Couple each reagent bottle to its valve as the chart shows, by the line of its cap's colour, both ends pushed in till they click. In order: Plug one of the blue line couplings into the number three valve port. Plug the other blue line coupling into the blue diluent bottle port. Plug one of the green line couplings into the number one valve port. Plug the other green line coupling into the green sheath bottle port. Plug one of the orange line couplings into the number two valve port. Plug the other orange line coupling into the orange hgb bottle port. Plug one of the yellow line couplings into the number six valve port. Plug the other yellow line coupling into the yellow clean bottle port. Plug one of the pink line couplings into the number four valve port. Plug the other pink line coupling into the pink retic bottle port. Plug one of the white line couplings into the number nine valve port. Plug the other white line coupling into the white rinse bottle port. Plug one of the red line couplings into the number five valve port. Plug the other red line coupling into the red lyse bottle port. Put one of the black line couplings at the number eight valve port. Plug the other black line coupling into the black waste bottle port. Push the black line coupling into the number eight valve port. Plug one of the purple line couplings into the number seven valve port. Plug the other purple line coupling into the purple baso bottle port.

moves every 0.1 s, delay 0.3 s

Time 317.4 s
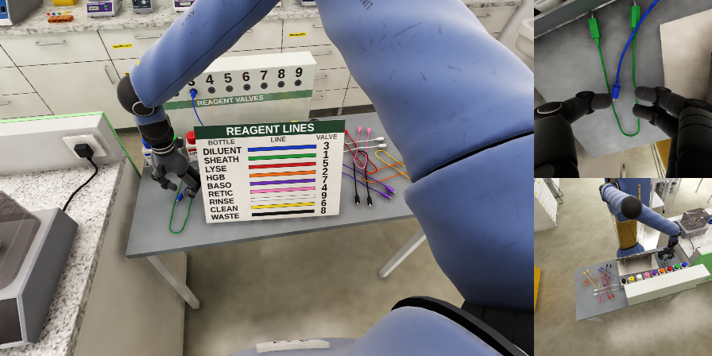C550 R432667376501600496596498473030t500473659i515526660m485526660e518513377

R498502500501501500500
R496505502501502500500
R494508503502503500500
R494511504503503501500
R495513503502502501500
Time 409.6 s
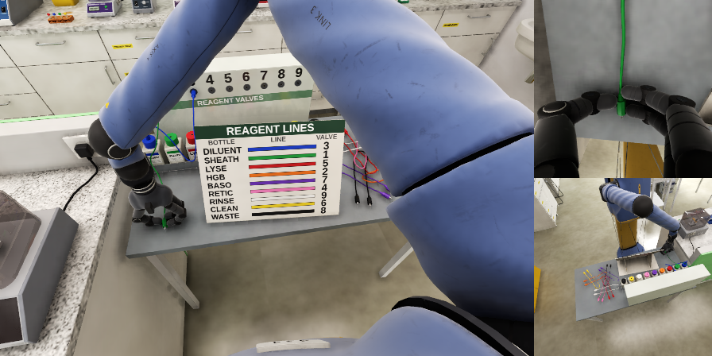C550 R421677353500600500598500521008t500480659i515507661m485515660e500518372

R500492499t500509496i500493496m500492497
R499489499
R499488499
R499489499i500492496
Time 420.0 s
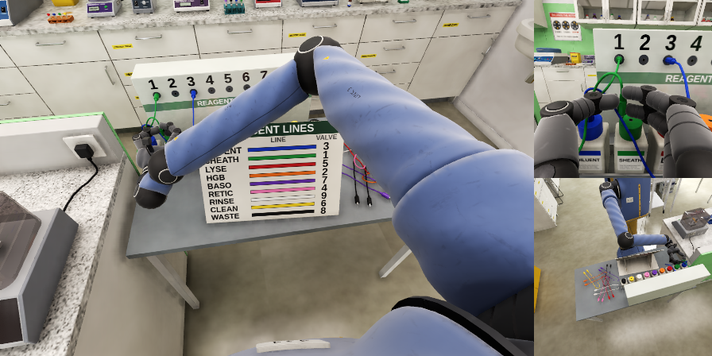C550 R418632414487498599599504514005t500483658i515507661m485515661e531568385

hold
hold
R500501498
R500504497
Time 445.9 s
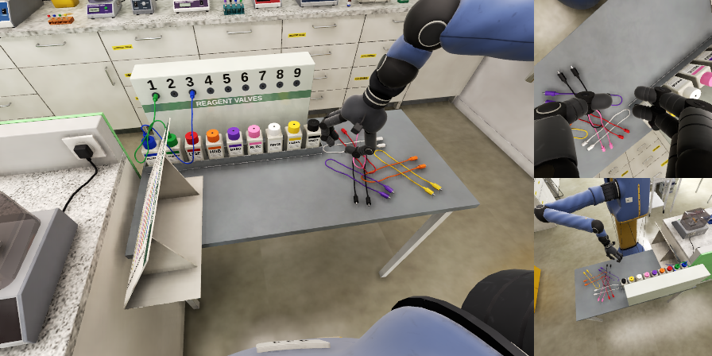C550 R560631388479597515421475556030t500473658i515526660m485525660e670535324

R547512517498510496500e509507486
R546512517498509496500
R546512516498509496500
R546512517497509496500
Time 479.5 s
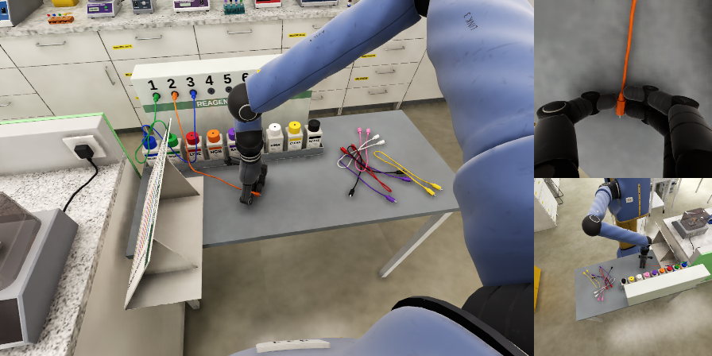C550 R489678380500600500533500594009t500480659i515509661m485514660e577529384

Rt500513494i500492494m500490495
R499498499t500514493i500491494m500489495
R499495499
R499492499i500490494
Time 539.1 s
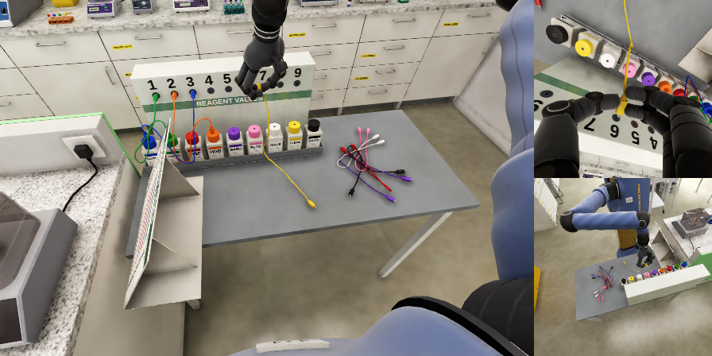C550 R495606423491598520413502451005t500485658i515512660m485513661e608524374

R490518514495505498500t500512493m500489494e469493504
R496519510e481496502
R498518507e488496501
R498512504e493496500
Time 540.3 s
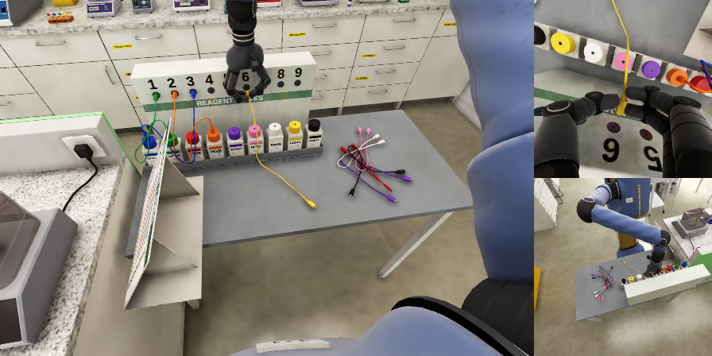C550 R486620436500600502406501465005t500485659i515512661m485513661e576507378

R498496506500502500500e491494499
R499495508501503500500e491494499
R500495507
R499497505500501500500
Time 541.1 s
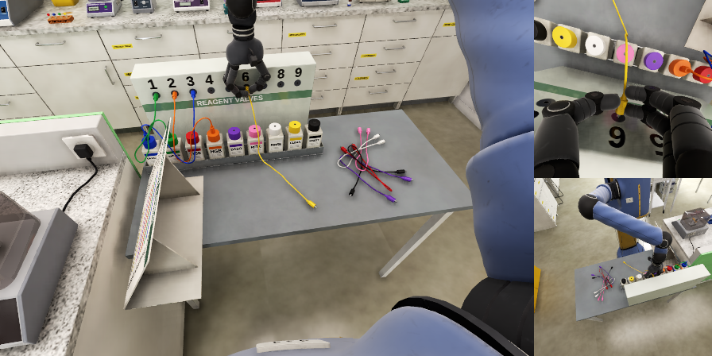C550 R486619441500600501405501469005t500485659i515512661m485513661e572503377

R499500500
R499501500
R499501499
R499501499
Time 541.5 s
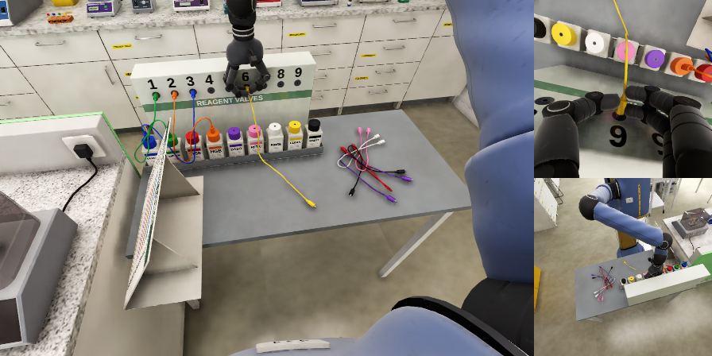C550 R486619442500600502405501469005t500485659i515512661m485513661e571504378

R499499500
Rt500509495m500490495
R499496501
R499496502t500511494i500492495
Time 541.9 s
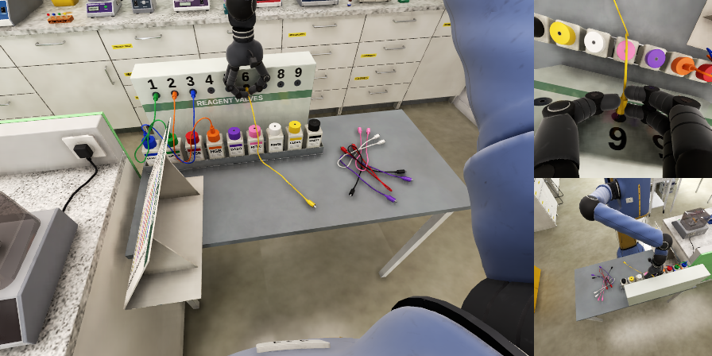C550 R486620442500600502405501469004t500485659i515511660m485513661e571504378

R499496502t500512493i500491495m500488494
R498496503i500490494m500488493
R498496504t500513492
R498497504m500488493
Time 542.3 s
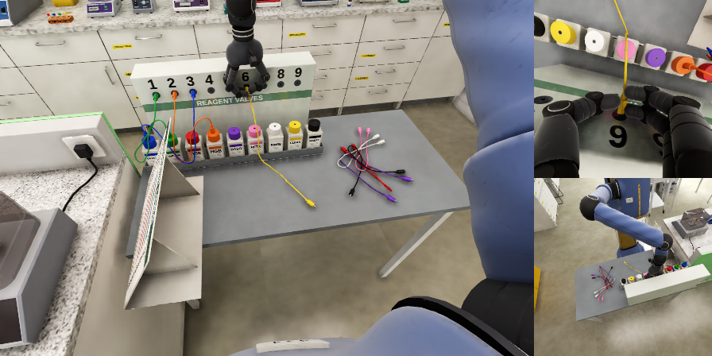C550 R486620443500600501405501469004t500485659i515511660m485513661e570504378

R498497505
R498497506
R498497507
R498498506
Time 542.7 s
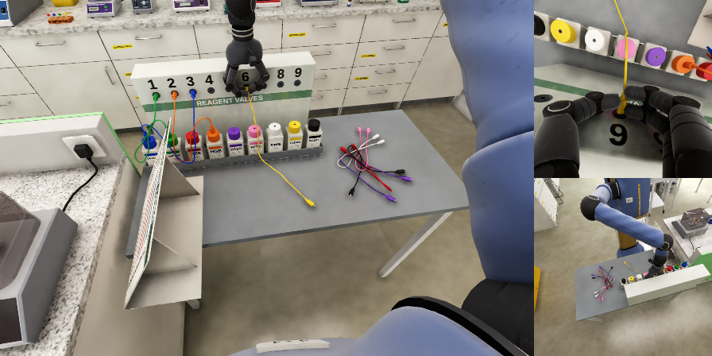C550 R486620444500600501405501469004t500485659i515511660m485513661e570505379

R498497506
R498497507
hold
hold
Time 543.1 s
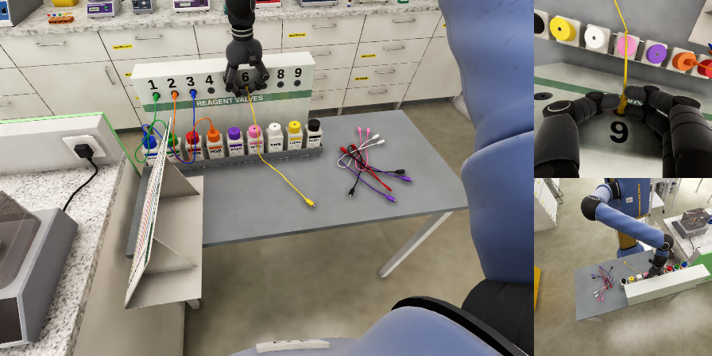C550 R485620445500600502405501470004t500485659i515511660m485513661e569505379

R499498504
R500498501
R500498500
R500498499
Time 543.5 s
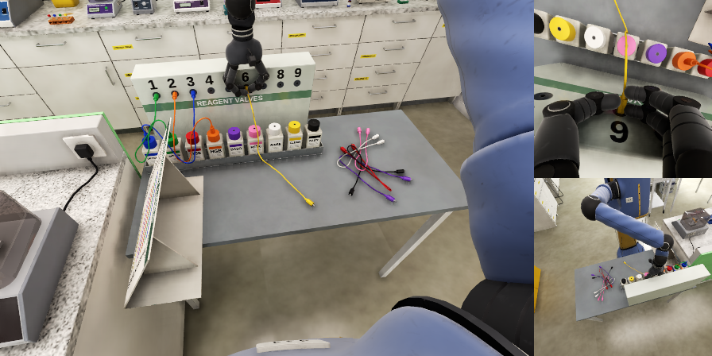C550 R485620445500600502405501470004t500485659i515511660m485513661e569505380

hold
hold
Rt500511493i500492495m500490494
Rt500502497i500501498m500499497
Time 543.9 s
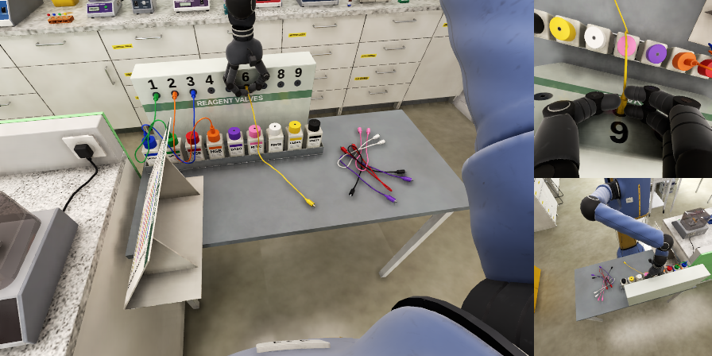C550 R486620444500600502405501470004t500485659i515511660m485513661e570505379

Rt500492499i500511500m500509499
Rt500488500i500514500m500513499
Rt500486501i500514501m500513500
Rt500489501i500508501m500507500
Rt500492500i500503500
Rt500495501
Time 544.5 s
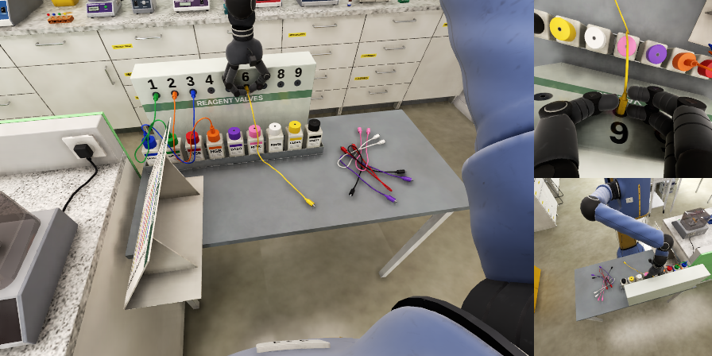C550 R486620444500600502405501469016t500480658i515518659m485519660e570505378

Rt500497500
hold
Rt500501500
hold
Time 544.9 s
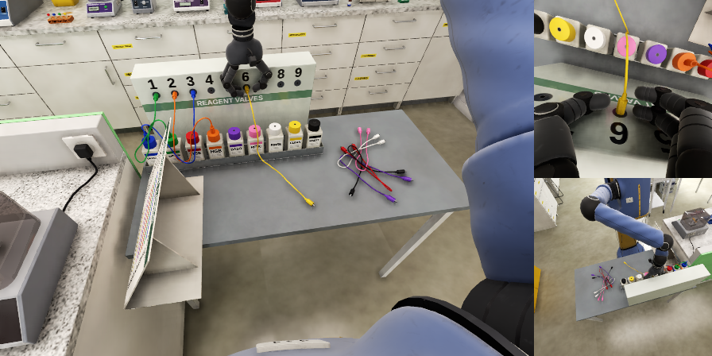C550 R486620444500600502405501470034t500469659i515526660m485526660e570505378

R500498499t500502500
R500498497t500502500
R500497493t500502500
R501496488t500502500
R501492484t500502500e506494497
R501484483
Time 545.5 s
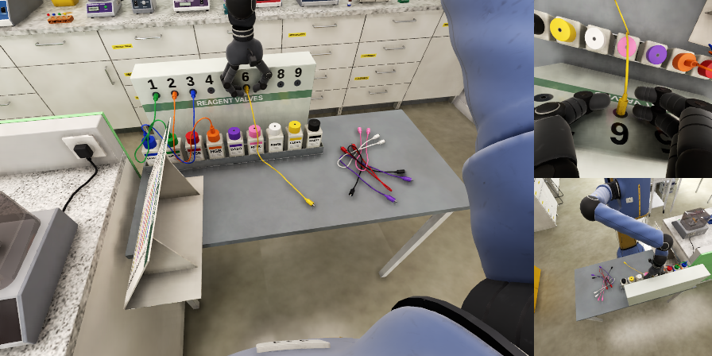C550 R486620444500600502405501470033t500470659i515526660m485526660e570505378

R502477483500499500500
R503473485500497500500
R505477485499492500500
R507486484499486499500
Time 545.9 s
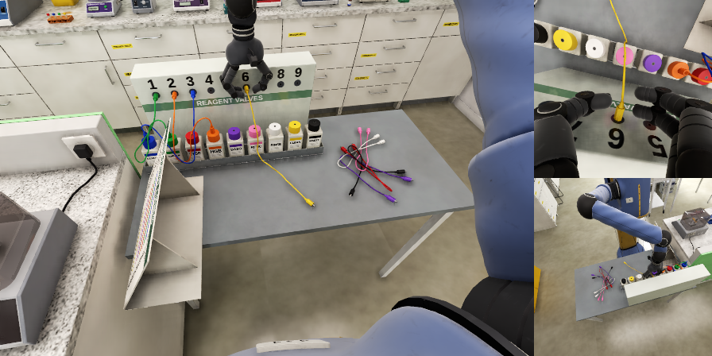C550 R486617438500600502405501469031t500473659i515526660m485526660e574501376

R509497482499479498500
R512507481498473498500e509495496
R513512480498470499500e511496496
R513513480499469499500
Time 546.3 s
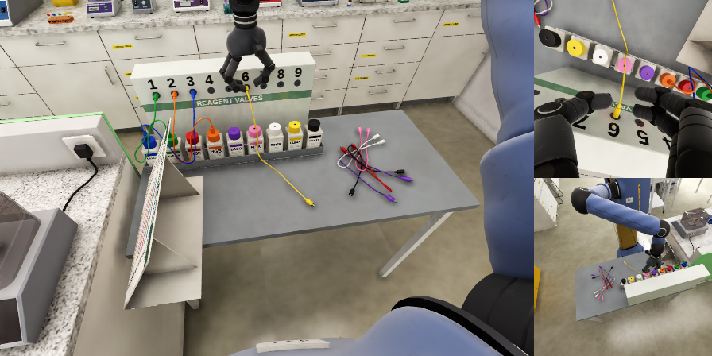C550 R489608432500600502410501457030t500473659i515526660m485526660e579496373

R514513479499468499500
R514513480499468499500
R514513480499468499500e511498496
R513513480499468499500e510498496
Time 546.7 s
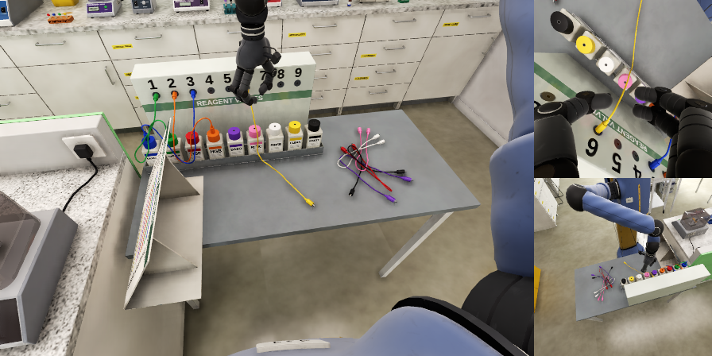C550 R494613423501600501437502422030t500473659i515526660m485526660e584493371

R513513480499469499500e511500497
R513513480499469500500e516510500
R514513480499468500500e520517502
R515513480499468499500e517513501
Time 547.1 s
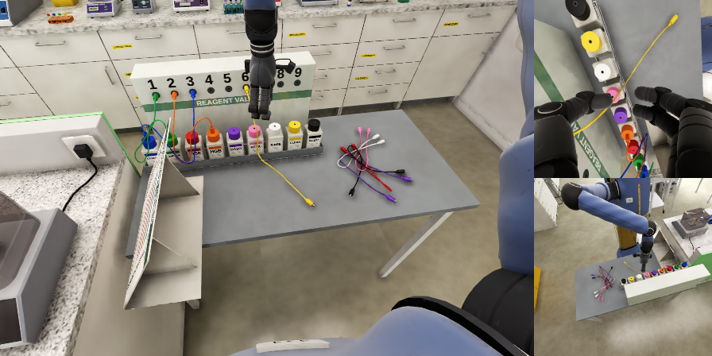C550 R501619415503600501483501401030t500473659i515526660m485526660e589492369

R514513479498469499500e513506499
R513513479498469500500e516514500
R513513480499468500500e521520501
R514514480499468500500
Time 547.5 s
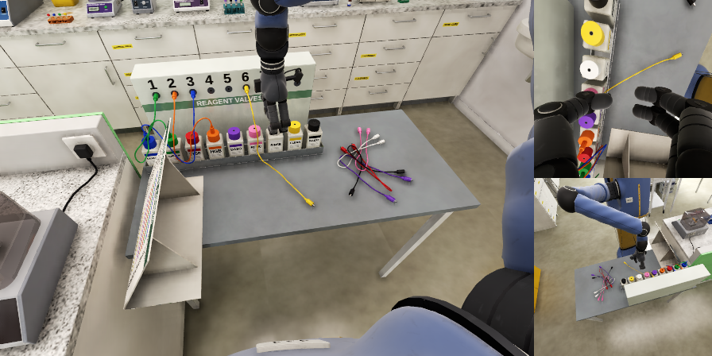C550 R507626406503600501532500405030t500473659i515526660m485526660e597495368

R514514480499469500500
R513513480499469500500
R513513480499469500500e519520499
R513513479499468500500e521523499
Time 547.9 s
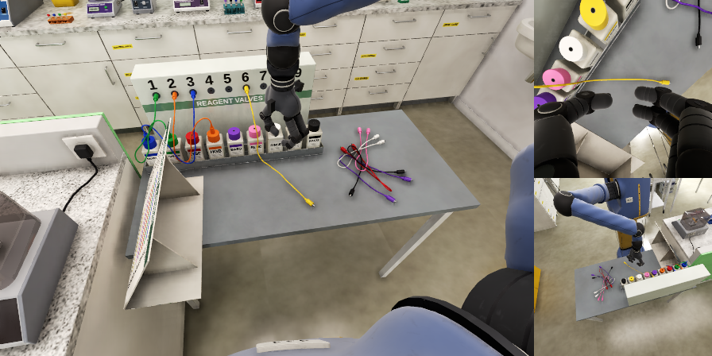C550 R513633398503600500573498432030t500473659i515526660m485526660e605500368

R515514480499468500500e518514497
R514513480499468500500e515508496
R514513479499469500500e515512496
R513513479499469500500e521524497
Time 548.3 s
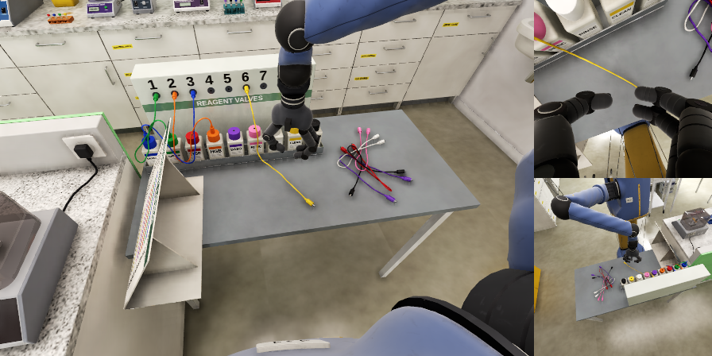C550 R520639389502600500597498474030t500473659i515526660m485526660e612506366

R514513480499468501500e524524495
R514514481499468501500
R513514481499470501500
R511516482499473501500e519525495
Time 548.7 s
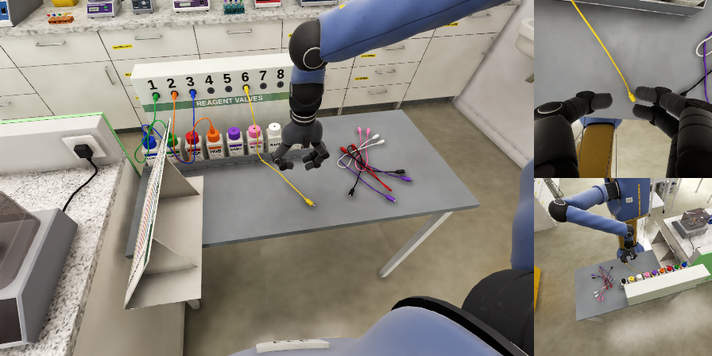C550 R526646380502600500597498523030t500473659i515526660m485526660e620512365

R509520485500478501500e517532497
R507525490500486500500
R503526494500492500500
R500526497
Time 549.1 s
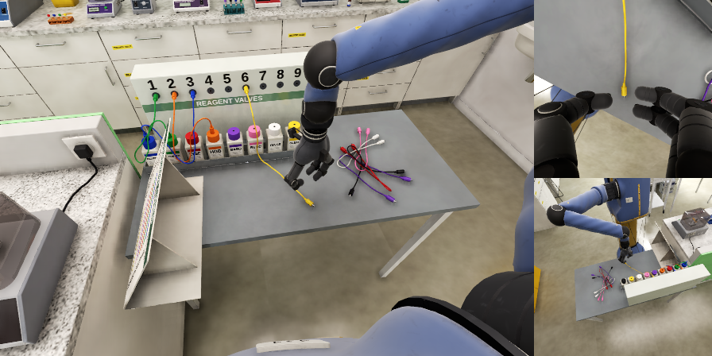C550 R532653372500600499576500565030t500473659i515526660m485526660e627520363

R499520498
R500512499e504516500
R500506498e507514498
hold
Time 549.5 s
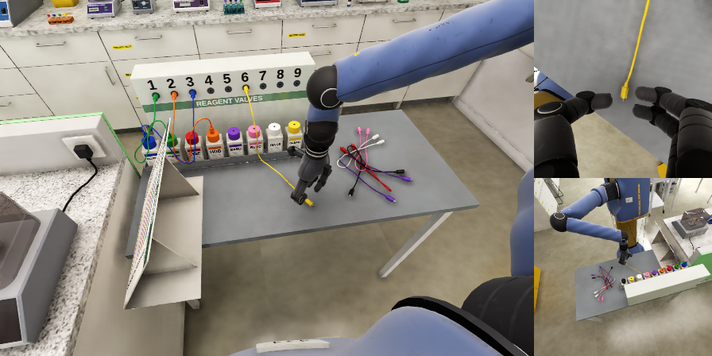C550 R534666370500600499566500575030t500473659i515526660m485526660e628531365

R499499499
hold
hold
R500501500
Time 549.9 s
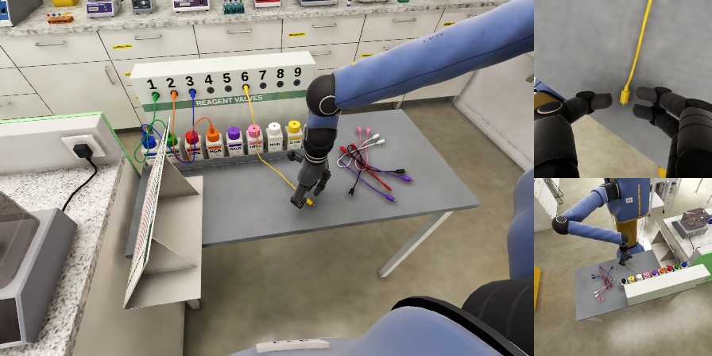C550 R534669369500600499566500575030t500473659i515526660m485526660e629533365

R501504501
R501507502500501500500
R500510502
R500511501501501500500
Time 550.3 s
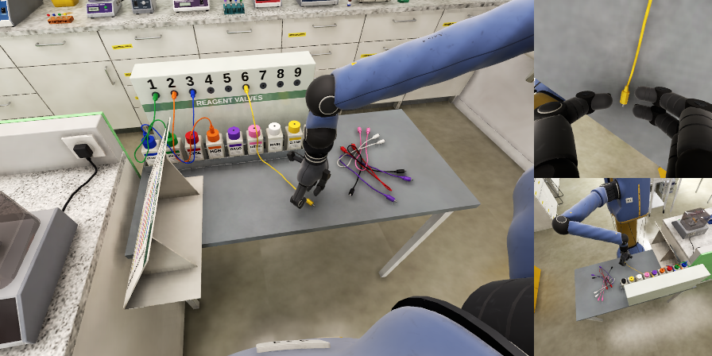C550 R534669370500600499566500575030t500473659i515526660m485526660e629534365

R500510500
R499508499
R499506499500500500500
R499504499
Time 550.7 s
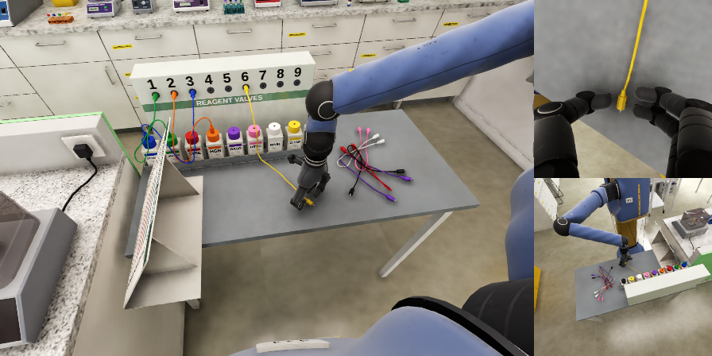C550 R534674371500600500567500574030t500473659i515526660m485526660e628537365

hold
hold
R502500500500497500500t500503500i500497500m500496500
R503500501500495500500t500504500i500496500
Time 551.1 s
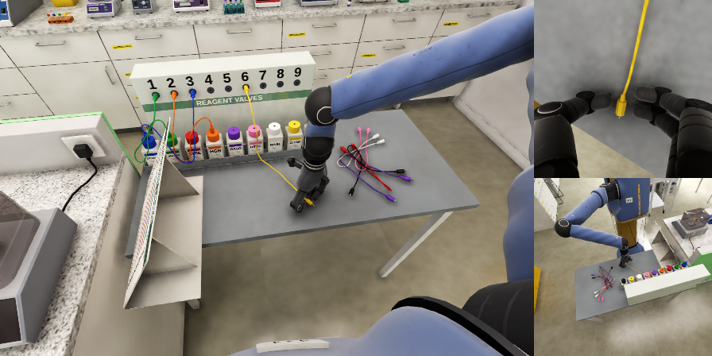C550 R534677371500600500567500574030t500473658i515526660m485526660e628539366

R502499500500496500500m500496500
R501499499t500503501i500496501m500496501
Rt500503501i500496501m500496501
Rt500503500i500496500m500496500
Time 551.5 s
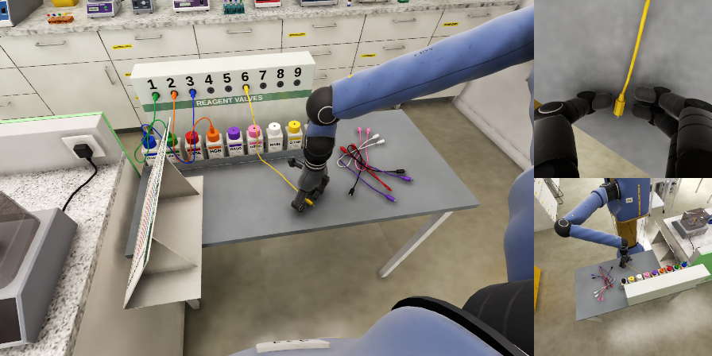C550 R535677372500600499564500577026t500475658i515524659m485523659e629539366

Rt500503500i500495500m500495500
Rt500504500i500495500m500495500
Ri500495500m500495500
Rt500504500i500495500m500495500
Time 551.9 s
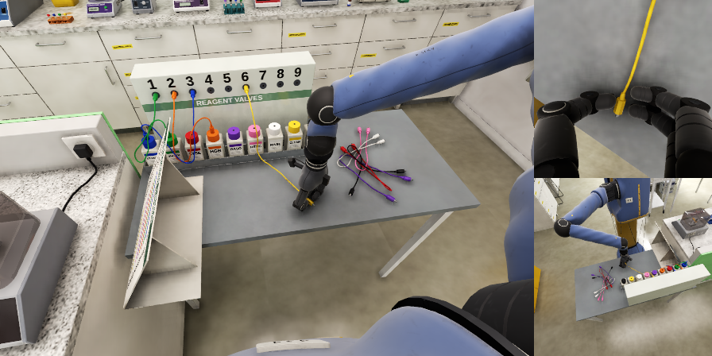C550 R535677372500600499563501578018t500479659i515519660m485519660e629539365

Rt500499500i500495500m500499500
Ri500495500m500501500
Ri500495500
Ri500495500
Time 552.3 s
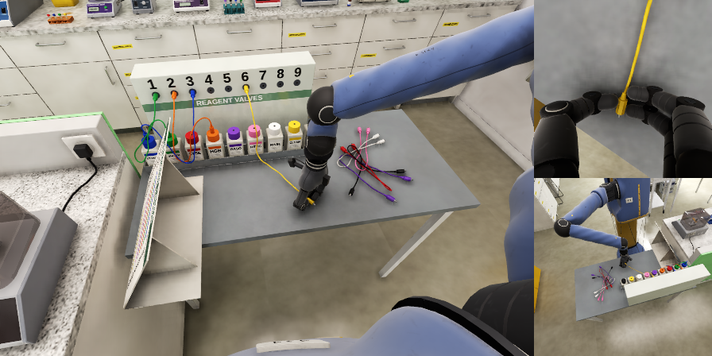C550 R535677372500600499563501578010t500482659i515514660m485514660e629539365

Ri500495500
Ri500495500
Rt500504499i500498499m500498499
Rt500509496i500495497m500494497
